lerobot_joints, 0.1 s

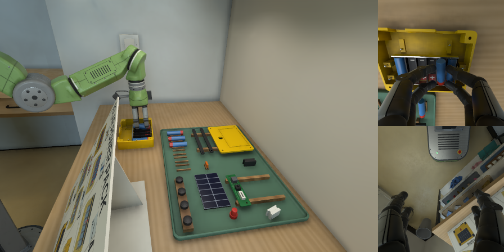R joints -20 -45 93 71 106 164 36, 378 -91 962, 0 0 -100, 0 100 0, 126, tips 18 -74 147, 18 74 147, -18 74 147, -18 -74 147. L joints 62 0 29 82 127 140 19, 284 567 836, 4 3 -100, -70 71 0, 17, tips 19 16 145, 18 -17 146, -18 -17 146, -18 17 146. Torso joints 722. Base. Camera 815 51 1237, -45 75 -49, 84 54 5
{"right_j1.pos": -19.6, "right_j2.pos": -45.2, "right_j3.pos": 92.5, "right_j4.pos": 70.7, "right_j5.pos": 106.0, "right_j6.pos": 163.7, "right_j7.pos": 35.6, "right_grip.pos": 100, "right_thumb_x.pos": 18.4, "right_thumb_y.pos": -73.8, "right_thumb_z.pos": 146.7, "right_index_x.pos": 18.4, "right_index_y.pos": 73.6, "right_index_z.pos": 146.7, "right_middle_x.pos": -18.4, "right_middle_y.pos": 73.6, "right_middle_z.pos": 146.7, "right_ring_x.pos": -18.4, "right_ring_y.pos": -73.6, "right_ring_z.pos": 146.7, "left_j1.pos": 61.7, "left_j2.pos": -0.2, "left_j3.pos": 29.1, "left_j4.pos": 82.5, "left_j5.pos": 127.3, "left_j6.pos": 139.6, "left_j7.pos": 19.5, "left_grip.pos": 14, "left_thumb_x.pos": 18.6, "left_thumb_y.pos": 15.9, "left_thumb_z.pos": 145.0, "left_index_x.pos": 18.4, "left_index_y.pos": -17.2, "left_index_z.pos": 145.8, "left_middle_x.pos": -18.4, "left_middle_y.pos": -17.5, "left_middle_z.pos": 145.8, "left_ring_x.pos": -18.4, "left_ring_y.pos": 16.5, "left_ring_z.pos": 146.4, "t1.pos": 722.3, "forward.pos": 0.0, "left.pos": 0.0, "turn_left.pos": 0.0}

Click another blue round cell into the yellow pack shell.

{"right_j1.pos": -19.7, "right_j2.pos": -45.2, "right_j3.pos": 92.6, "right_j4.pos": 70.7, "right_j5.pos": 106.0, "right_j6.pos": 163.7, "right_j7.pos": 35.6, "right_grip.pos": 100, "right_thumb_x.pos": 18.4, "right_thumb_y.pos": -73.8, "right_thumb_z.pos": 146.7, "right_index_x.pos": 18.4, "right_index_y.pos": 73.6, "right_index_z.pos": 146.7, "right_middle_x.pos": -18.4, "right_middle_y.pos": 73.6, "right_middle_z.pos": 146.7, "right_ring_x.pos": -18.4, "right_ring_y.pos": -73.6, "right_ring_z.pos": 146.7, "left_j1.pos": 61.8, "left_j2.pos": -0.3, "left_j3.pos": 30.0, "left_j4.pos": 82.4, "left_j5.pos": 126.4, "left_j6.pos": 140.9, "left_j7.pos": 18.4, "left_grip.pos": 11, "left_thumb_x.pos": 18.5, "left_thumb_y.pos": 14.8, "left_thumb_z.pos": 147.0, "left_index_x.pos": 18.4, "left_index_y.pos": -14.2, "left_index_z.pos": 146.8, "left_middle_x.pos": -18.4, "left_middle_y.pos": -14.5, "left_middle_z.pos": 146.9, "left_ring_x.pos": -18.4, "left_ring_y.pos": 11.5, "left_ring_z.pos": 146.4, "t1.pos": 722.2, "forward.pos": 0.1, "left.pos": 0.0, "turn_left.pos": 0.0}
